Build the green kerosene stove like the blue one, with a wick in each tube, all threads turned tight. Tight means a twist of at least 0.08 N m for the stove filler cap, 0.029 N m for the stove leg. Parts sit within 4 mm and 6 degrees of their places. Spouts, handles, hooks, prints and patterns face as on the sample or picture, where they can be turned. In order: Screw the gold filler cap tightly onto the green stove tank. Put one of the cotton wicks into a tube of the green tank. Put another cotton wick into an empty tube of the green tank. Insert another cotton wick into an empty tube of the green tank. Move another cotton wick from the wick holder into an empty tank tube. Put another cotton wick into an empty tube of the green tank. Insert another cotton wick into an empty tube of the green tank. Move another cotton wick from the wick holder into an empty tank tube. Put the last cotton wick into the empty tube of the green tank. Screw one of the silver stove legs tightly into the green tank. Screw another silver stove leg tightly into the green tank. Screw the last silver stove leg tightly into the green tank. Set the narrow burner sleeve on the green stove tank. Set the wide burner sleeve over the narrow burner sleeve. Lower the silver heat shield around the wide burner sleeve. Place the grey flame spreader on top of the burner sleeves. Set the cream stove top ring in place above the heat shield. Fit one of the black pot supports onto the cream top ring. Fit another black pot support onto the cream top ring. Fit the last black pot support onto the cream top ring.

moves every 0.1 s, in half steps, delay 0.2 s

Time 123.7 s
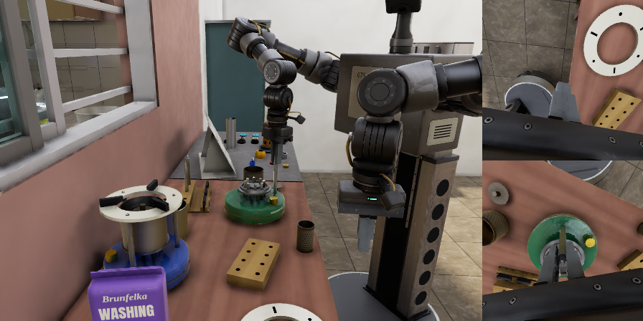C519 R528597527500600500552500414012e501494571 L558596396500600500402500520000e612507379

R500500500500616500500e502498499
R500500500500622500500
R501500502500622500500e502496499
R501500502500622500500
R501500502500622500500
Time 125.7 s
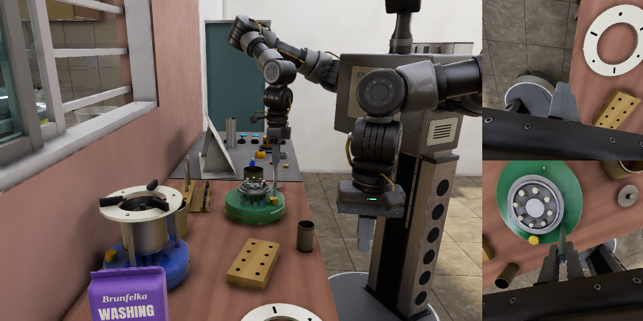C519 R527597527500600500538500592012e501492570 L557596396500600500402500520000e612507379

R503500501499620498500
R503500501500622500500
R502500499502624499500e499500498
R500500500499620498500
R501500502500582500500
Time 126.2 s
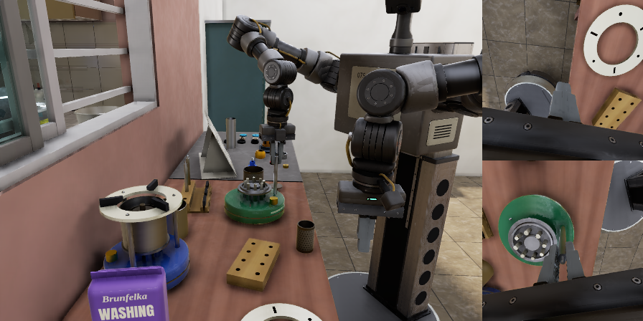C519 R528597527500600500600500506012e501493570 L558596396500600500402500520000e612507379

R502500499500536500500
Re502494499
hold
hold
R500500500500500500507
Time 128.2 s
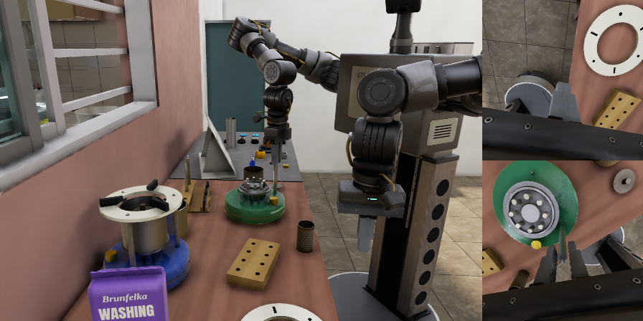C519 R528597527500600500535500594019e501493570 L558596396500600500402500520000e612507379

R500498500500378500500
R497500499500378500500e500500500
R500502500500378500500
R500500500498376501500e502498499
R501500502498378501500
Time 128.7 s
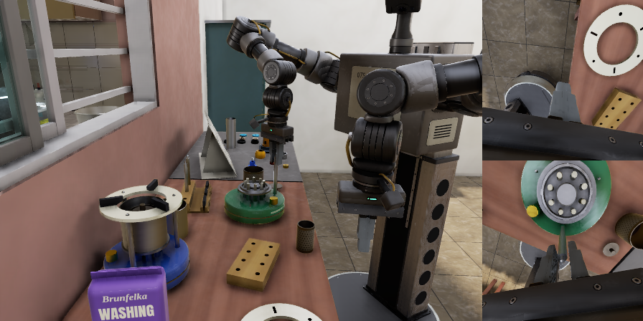C519 R527597527500600500432500573019e501494570 L558596396500600500402500520000e612507379

R501500502500378500500
R500500500500378500500e500500500
R499500498500376500500
R500500500500378500500
R501500502500378500500e500502500
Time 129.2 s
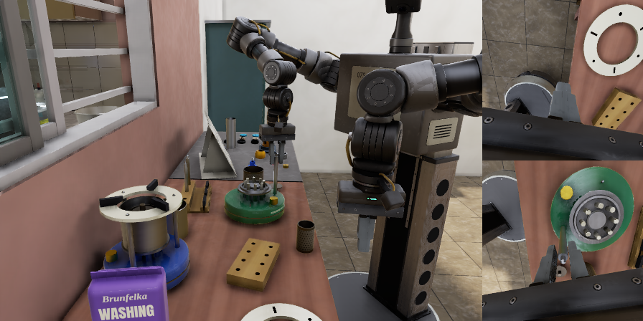C519 R528597527500600500404500471019e501494570 L557596396500600500402500520000e612507379

R501500502500376500500
R500498500500376500500e500500500
R500500500500378500500
R500500500500378500500e500498500
R500500500500380500491
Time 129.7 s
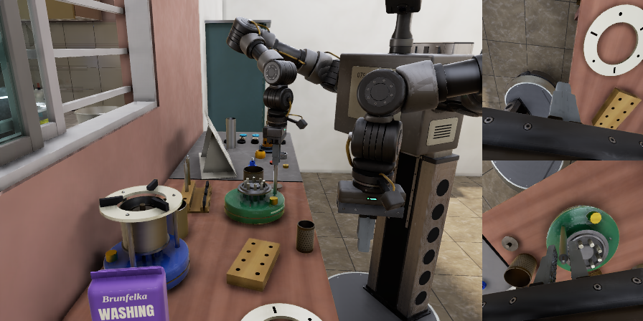C519 R528597527500600500483500401019e500494570 L558596396500600500402500520000e612507379

R500498500500418500500
R500500500499464498500
R500500500
R500500500500504500500
R500500500500540500500e504494495
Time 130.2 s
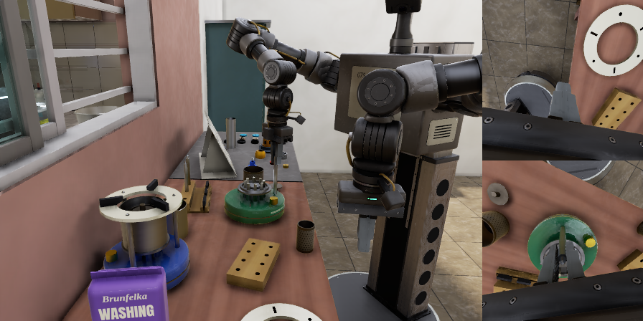C519 R528597527501600500551500414013e500495571 L558596396500600500402500520000e612507379

R500500500500588500497
R500500500500616500500
R500500500500622500500e502498499
R500500500500622500500
R501500502500622500500
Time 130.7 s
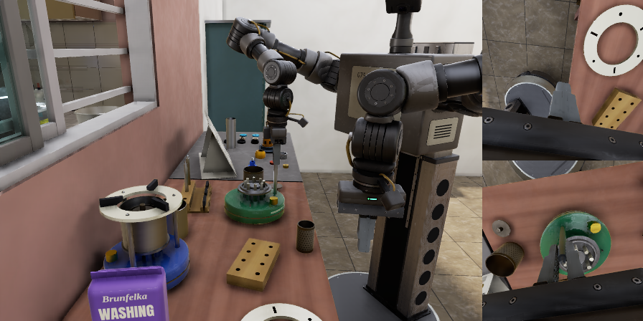C519 R528597527500600500491500400012e500494571 L558596396500600500402500520000e612507379

R501500502500624500500e500498500
R501500502502624499500
R501500502502622499500
R501500502500622500500e500498500
R501500502500624500500
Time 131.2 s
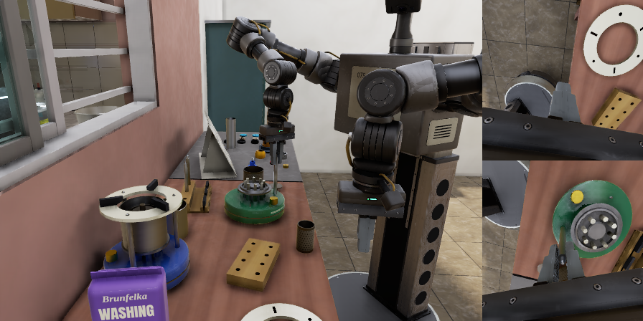C519 R528597527500600500407500464012e501494570 L558596396500600500402500520000e612507379

R501500502502622499500e502496499
R502500503500622500500
R502500503500624500500e502496499
R501500502501624497500
R503500501501624497500
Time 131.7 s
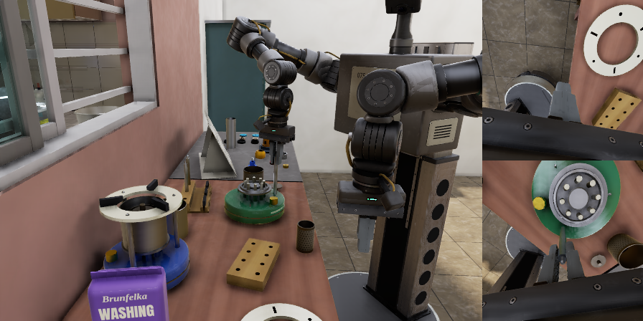C519 R527597527500600500426500567012e501494570 L558596396500600500402500520000e612508379

R504500502500622500500e501498497
R503500501502622499500
R503500501501620497500e503496498
R503500501499622498500
R503500501500622500500
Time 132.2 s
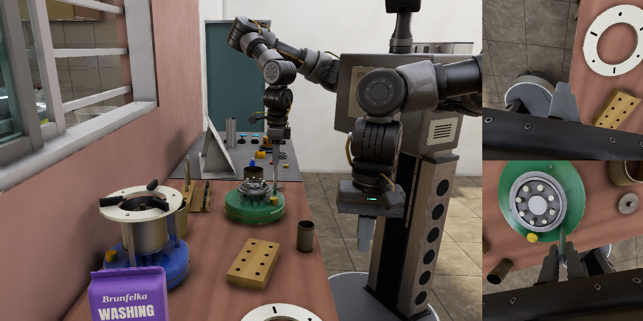C519 R527597527500600500528500596012e501493570 L557596396500600500402500520000e612507379

R503500501502622499500e501498497
R503500501499622498500
R502500499500622500500
R502500499500624500500e501498497
R502500499499620498500
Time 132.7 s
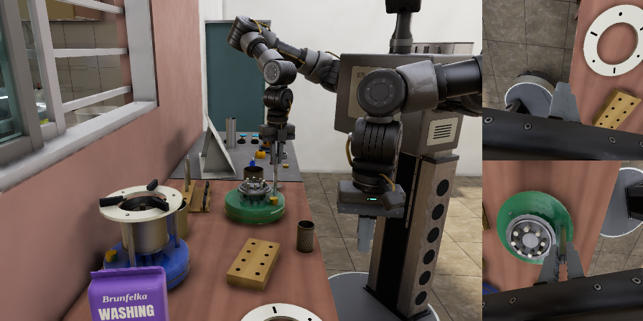C519 R527597527500600500598500518012e501493570 L558596396500600500402500520000e612507379

R502500499499584498500
R500500500500536500500
hold
R500500500
R500500500499500498507
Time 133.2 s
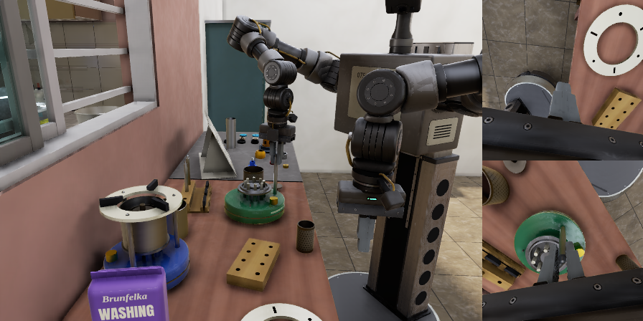C519 R528597527500600500586500449012e501493570 L558596396500600500402500520000e612507379

hold
hold
hold
R500500500500496500500
R500500500500460500500e502494496
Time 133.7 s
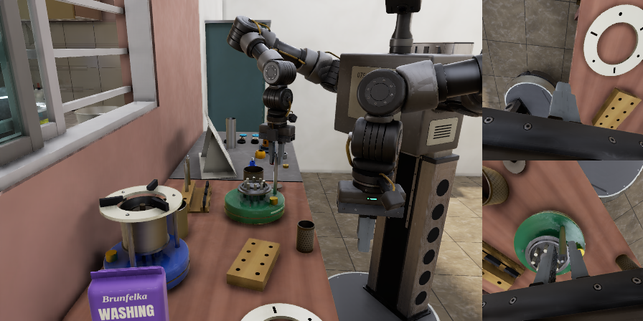C519 R528597527500600500586500449019e501493570 L558596396500600500402500520000e612507379

R500500500500412500500
R500500500500386500500
R501500502500378500500e500500500
R500500500498378501500
R500500500498376501500
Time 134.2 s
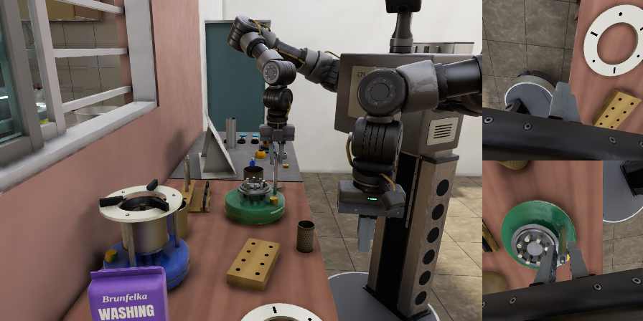C519 R528597527501600500600499509019e501493570 L558596396500600500402500520000e612507379

R500500500500376500500e502500499
R501500502500378500500
R500498500498378501500
R500498500498378501500e500500500
R500500500501378502500
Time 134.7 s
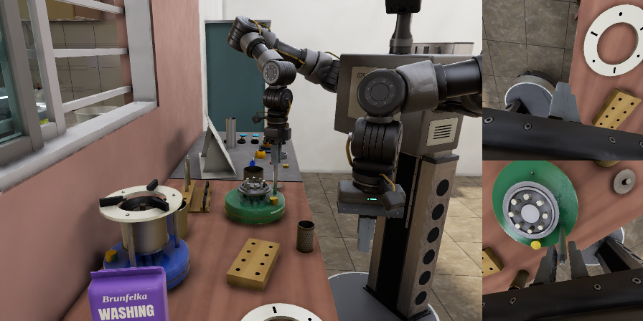C519 R528597527501600500535500594019e501493570 L558596396500600500402500520000e612508379

R500500500501376502500
R500500500500378500500e500500500
R501500502499378498500
R501500502500378500500
R500500500498378501500e500500500
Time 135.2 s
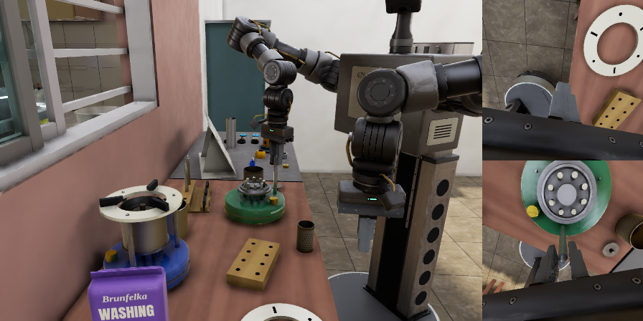C519 R528597527500600500432500573019e501494570 L558596396500600500402500520000e612507379

R500500500498378501500
R500500500500378500500
R500500500500376500500e500500500
R500500500500376500500
R500500500500378500500
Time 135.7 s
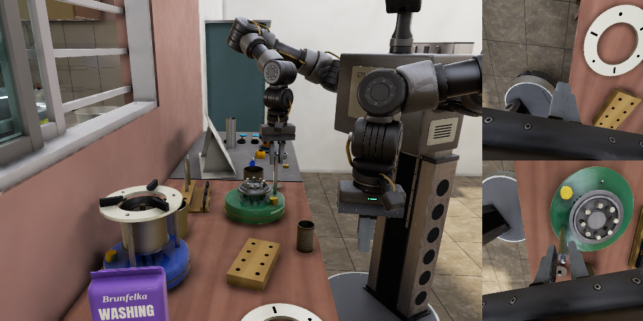C519 R528597527500600500404500472019e500494570 L558596396500600500402500520000e612507379

R501500502500378500500e499500503
R500500500500378500500
R500500500500376500500
R500500500500376500500e500500500
R500500500500382500491
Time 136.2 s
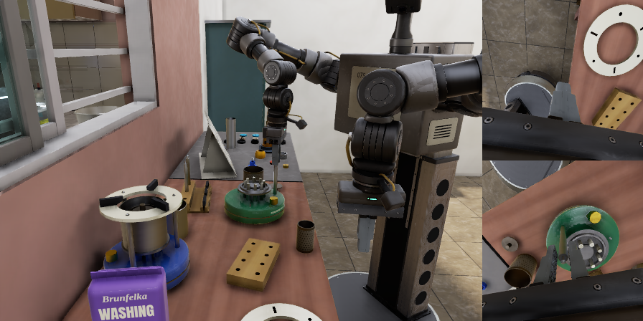C519 R528597527500600500483500401019e501494570 L558596396500600500402500520000e612507379

R500498500500418500500
R500500500500464500500
hold
R500500500500504500500
R500500500500542500497
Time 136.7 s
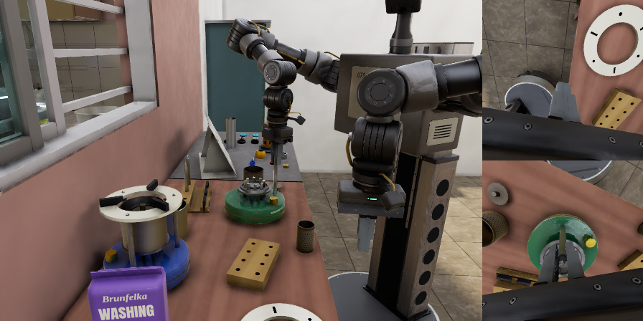C519 R528597527500600500552500414013e500495571 L558596396500600500402500520000e612507379

R500500500500588500500e502494499
R500500500500614500500
R500500500500622500500
R501500502500622500500e501498502
R501500502500622500500
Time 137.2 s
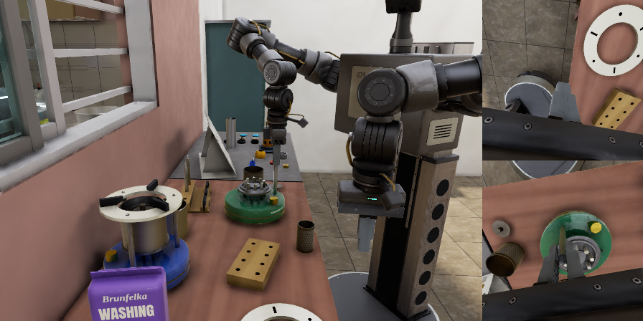C519 R528597527500600500491500400012e500494570 L558596396500600500402500520000e612507379

R501500502500622500500
R501500502500622500500e500496500
R501500502500622500500
R501500502500622500500
R501500502501622497500e501498502
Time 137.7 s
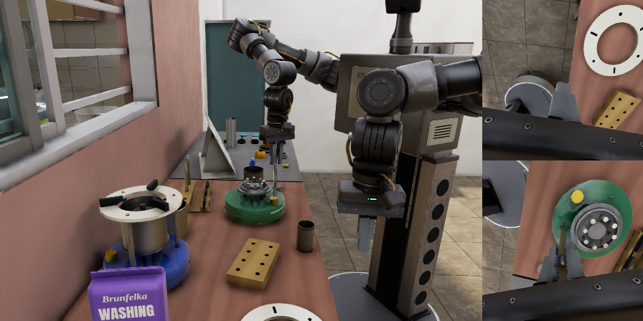C519 R528597527500600500407500464012e501494570 L557596396500600500402500520000e612507379

R501500502501624497500
R501500502500624500500
R501500502500624500500e502498499
R501500502500622500500
R503500501502622499500
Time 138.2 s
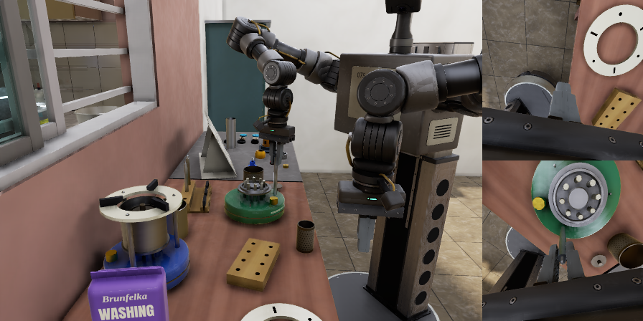C519 R527597527500600500427500568012e501494570 L558596396500600500402500520000e612507379

R503500501501622497500e500498500
R503500501499622498500
R503500501500622500500
R503500501500622500500e502498499
R503500501500624500500
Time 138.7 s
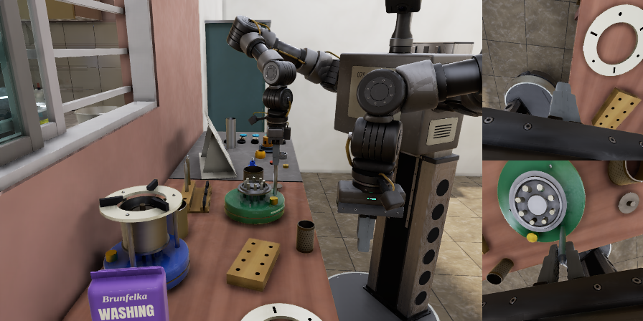C519 R527597527500600500528500596012e501493570 L557596396500600500402500520000e612507379

R503500501500624500500
R503500501501622497500e500498500
R502500499501622497500
R502500499500622500500
R502500499500620500500e502498499
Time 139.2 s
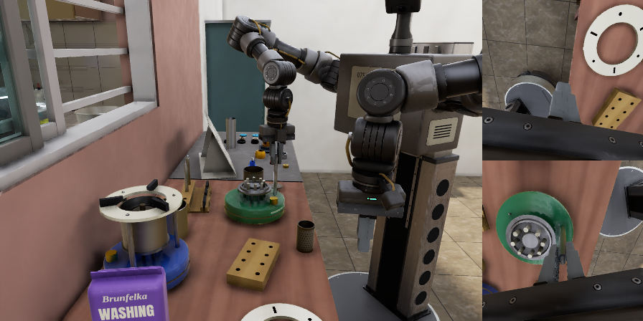C519 R527597527500600500598500518012e501493570 L557596396500600500402500520000e612507379

R500500500500582500500
R500500500500536500500
hold
hold
R500500500499500498507
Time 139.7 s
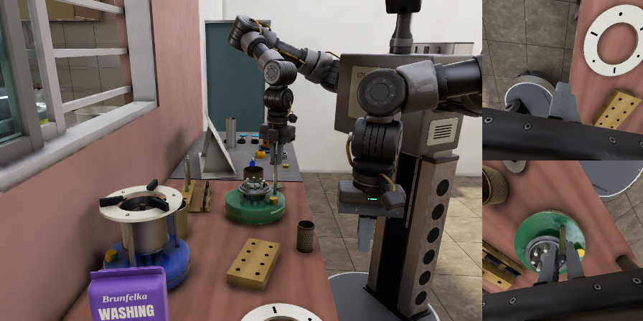C519 R528597527500600500586500449012e501493570 L558596396500600500402500520000e612507379

hold
hold
hold
R500500500500496500500
R500500500500460500500
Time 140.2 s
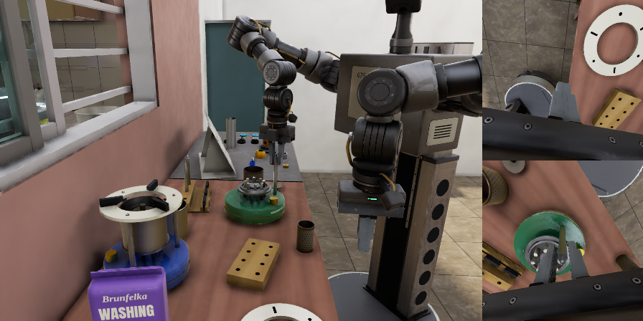C519 R528597527500600500586499449019e501493570 L558596396500600500402500520000e612507379

R501500502500412500500
R501500502500384500500e501498497
R500500500500378500500
R499498498498378501500
R500500500498378501500
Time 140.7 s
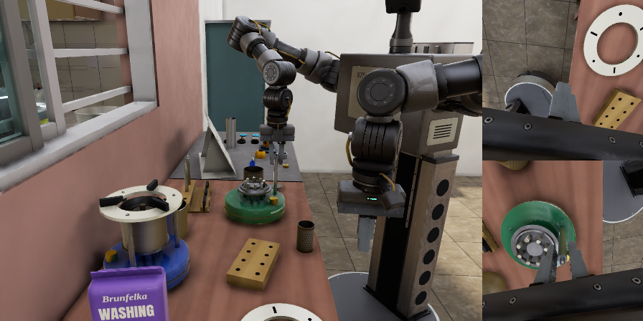C519 R528597527501600500599499510019e501493570 L557596396500600500402500520000e612507379

R501500502500376500500e502498496
R501500502501378502500
R500498500498378501500
R502500499498378501500e499500503
R500500500500378500500
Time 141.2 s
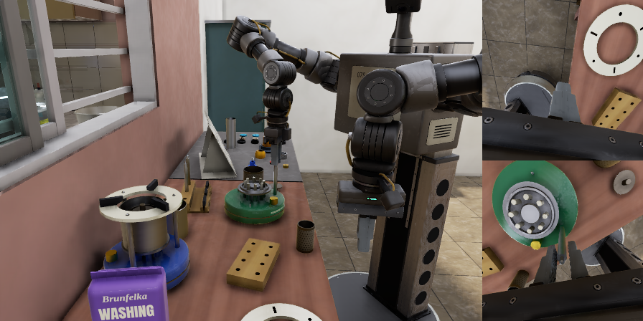C519 R528597527500600500535500594019e501493570 L558596396500600500402500520000e612507379

R500500500500378500500
R500500500500378500500e500500500
R501500502498378501500
R500500500498376501500
R500500500500376500500e498498501
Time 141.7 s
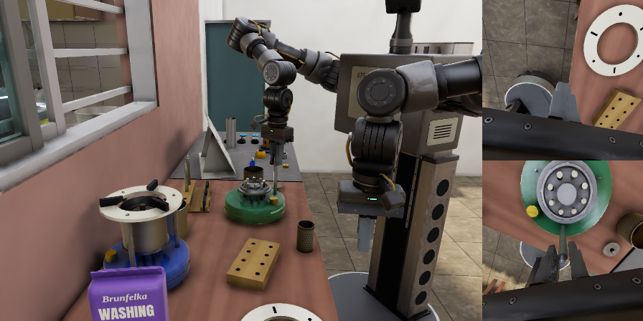C519 R528597527500600500432500574019e501494570 L558596396500600500402500520000e612507379

R498500501500376500500
R500500500500378500500
R500500500500378500500e500500500
R500500500498378501500
R500498500498378501500
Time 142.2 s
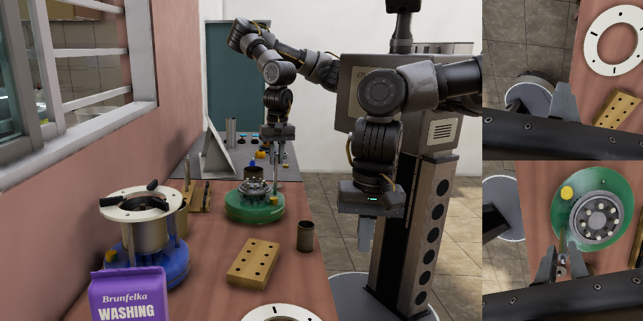C519 R528597527500600500404501471019e500494570 L558596396500600500402500520000e612507379

R501500502500378500500e500500500
R500500500500378500500
R500500500500378500500
R500500500500378500500e500500500
R500500500500380500491
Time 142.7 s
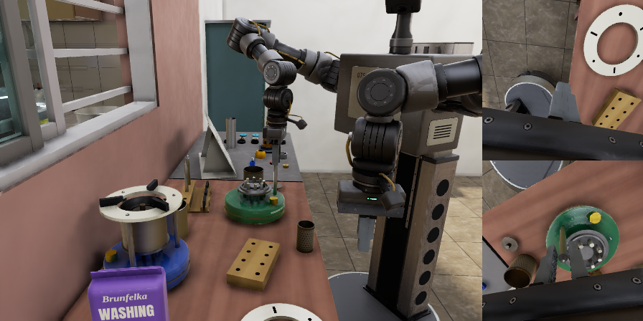C519 R528597527500600500483500401019e500494571 L558596396500600500402500520000e612507379

R500500500500416500500
R500500500500464500500
R500500500500492500500
R500500500500502500500
R500500500500540500497
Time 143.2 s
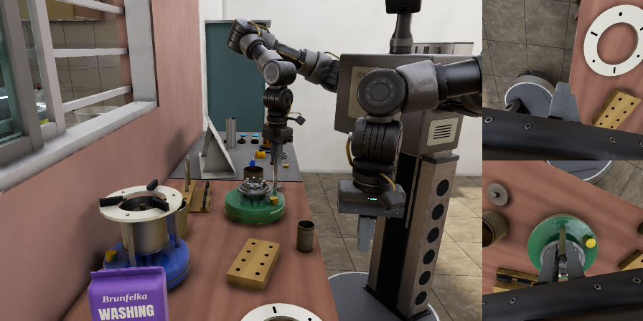C519 R528597527500600500551500414013e500495571 L558596396500600500402500520000e612507379

R500500500500588500500e502494499
R500500500500616500500
R500500500500622500500
R501500502500622500500e502498499
R501500502500622500500
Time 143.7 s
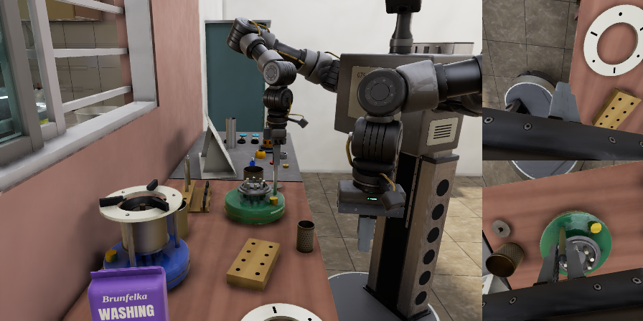C519 R528597527500600500490500400013e500494570 L558596396500600500402500520000e612507379

R501500502500622500500
R501500502502622499500e500496500
R501500502502622499500
R501500502500622500500
R501500502500622500500e499496503
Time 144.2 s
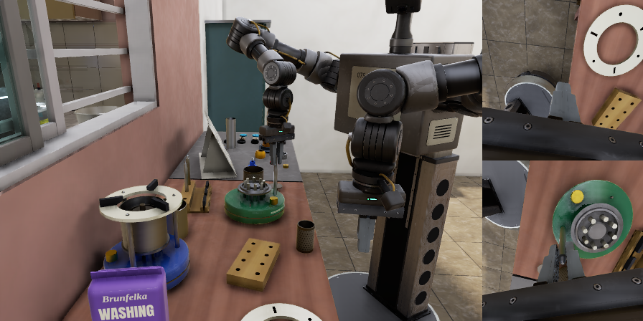C519 R528597527500600500407500464013e500494570 L557596396500600500402500520000e612507379

R501500502502622499500
R501500502502624499500
R501500502500622500500e500500500
R501500502500622500500
R503500501502622499500e500494500
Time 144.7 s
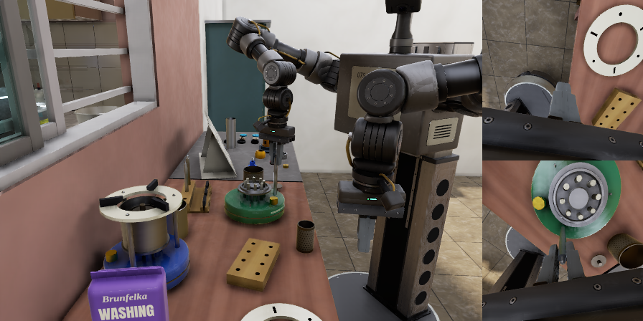C519 R527597527500600500427500568013e501494570 L558596396500600500402500520000e612507379

R503500501500624500500
R503500501500622500500
R503500501499622498500e501496502
R503500501499624498507
R500500500500624500500
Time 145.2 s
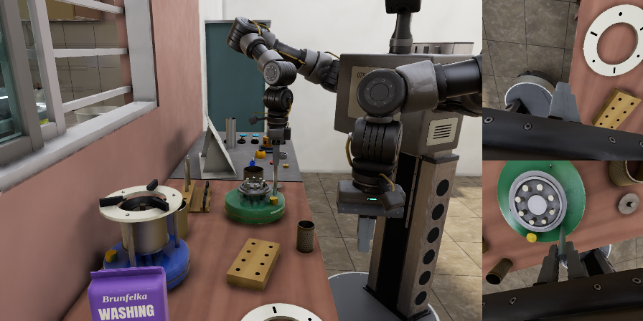C519 R528598527500600500528500596013e501494570 L557596396500600500402500520000e612507379

R499500503500624500500
R499500503500624500500e501496502
R501500502499624498500
R501500502500624500500
R501500502502620499500e501496497
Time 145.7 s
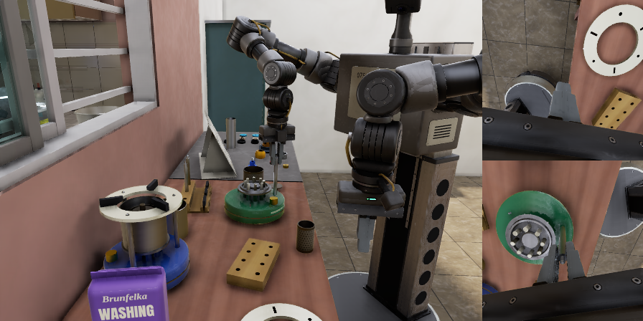C519 R528598527500600500598500518013e501493570 L557596396500600500402500520000e612507379

R501500502501584497500
R500500500500536500500
hold
hold
R500500500500502500510
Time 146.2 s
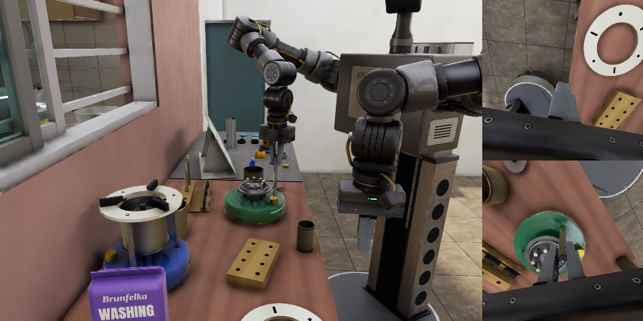C519 R528598527500600500587500450013e501493570 L558596396500600500402500520000e612507379

R500500500500502500507
hold
hold
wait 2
R500496500500498500500
R500484500500478500500
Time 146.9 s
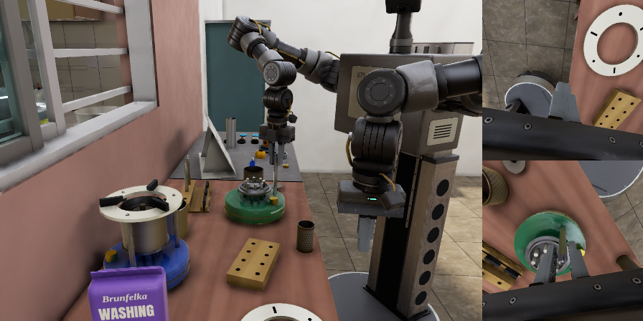C519 R528598527500600500586500449020e501493570 L558596396500600500402500520000e612507379

R500470500500452500500
R501452502500422500500
R498440501500400500500e520452525
R474450506500400500500e515462537
R442470511500410500500e504486549
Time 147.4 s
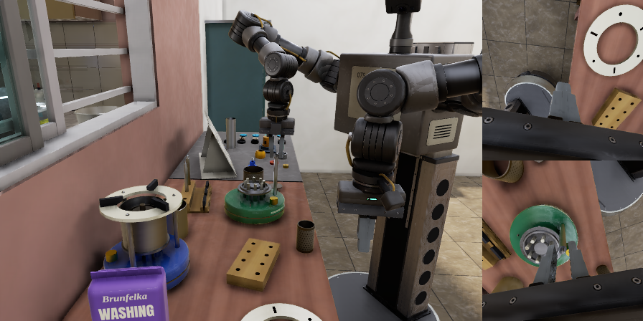C519 R528590527500600500599500489020e503489572 L558596396500600500402500520000e612507379

R415490518500416500500e493506555
R401502521500416500500e491514547
R395510523500414500500e490516541
R397512522500414500500e491516528
R397512522499414503500e486530527
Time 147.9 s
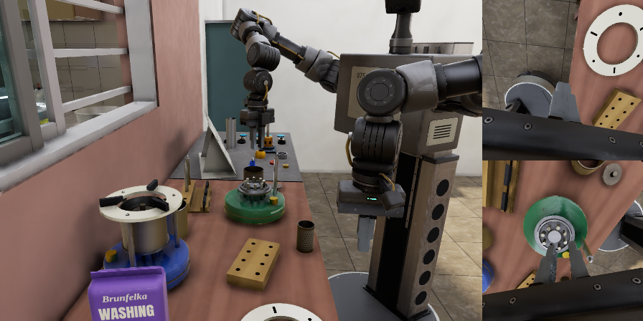C519 R509585531501600500577499564020e504485584 L557596396500600500402500520000e612507379

R397512522499416503500e484538524
R397512522499416503500e485538514
R397512522499414503500e488532503
R398512521501414502500e487530494
R397512519501414502500e488528479
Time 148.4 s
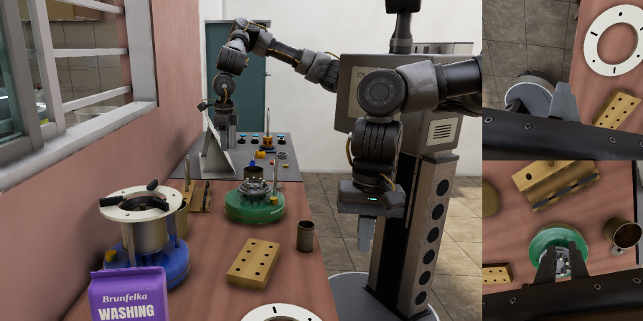C519 R482588537501600500511500599020e500493591 L557596396500600500402500520000e612507379

R398516521501414502500e488530472
R400520520499416503500e487536466
R414522516498428501500e488536465
R434524511498442501500e490536467
R462522506501466502500e491534477
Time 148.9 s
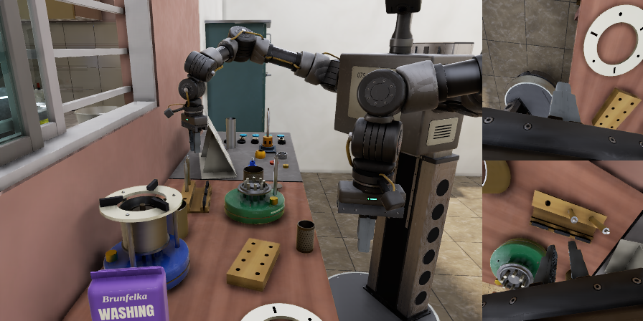C519 R456592542501600500439501579020e497501586 L558596396500600500402500520000e612507379

R483518503501486502500e494524490
R494512501e498510497
hold
hold
hold
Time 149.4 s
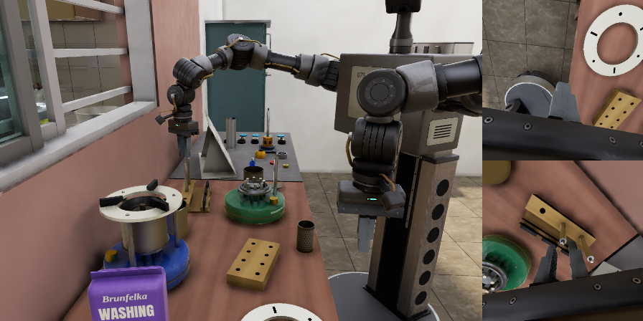C519 R448597544501600500424501565020e495508580 L558596396500600500402500520000e612507379

R500512500
R501526502501500502500
R501540502
R500546500
R500544500e493540500
